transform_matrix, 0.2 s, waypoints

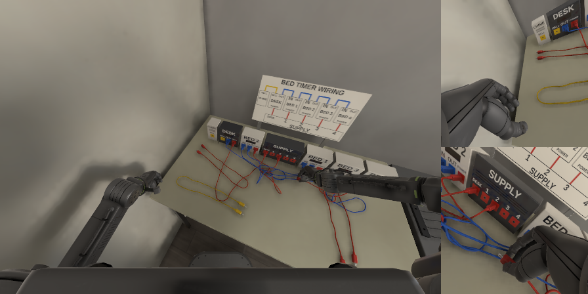R 469 -392 54, 3 13 -99, 95 -30 -1, 8, tips 15 27 104, 20 48 106, 4 48 106, -10 41 101, -23 41 92. L 402 260 121, 3 -14 -99, -99 -17 0, 28, tips 13 -19 104, 17 -60 105, 3 -59 105, -11 -60 102, -23 -62 91. Base. Head 0 50. Camera 129 -1 705, 64 0 -77, 0 -100 0
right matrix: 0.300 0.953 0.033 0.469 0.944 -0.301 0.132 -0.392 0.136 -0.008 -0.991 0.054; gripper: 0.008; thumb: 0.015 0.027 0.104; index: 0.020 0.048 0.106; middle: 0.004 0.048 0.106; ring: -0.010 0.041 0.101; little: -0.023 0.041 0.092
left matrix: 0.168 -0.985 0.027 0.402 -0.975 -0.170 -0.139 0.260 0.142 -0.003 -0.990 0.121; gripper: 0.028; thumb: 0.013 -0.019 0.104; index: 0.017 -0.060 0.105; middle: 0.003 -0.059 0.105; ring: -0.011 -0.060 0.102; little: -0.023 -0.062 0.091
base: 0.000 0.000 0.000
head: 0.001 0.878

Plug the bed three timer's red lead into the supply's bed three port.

right matrix: 0.348 0.936 0.048 0.476 0.927 -0.351 0.130 -0.382 0.139 -0.001 -0.990 0.055; gripper: 0.000; thumb: 0.017 0.056 0.091; index: 0.016 0.029 0.098; middle: 0.004 0.039 0.101; ring: -0.010 0.039 0.100; little: -0.023 0.042 0.092
left gripper: 0.027
head: 0.000 0.878
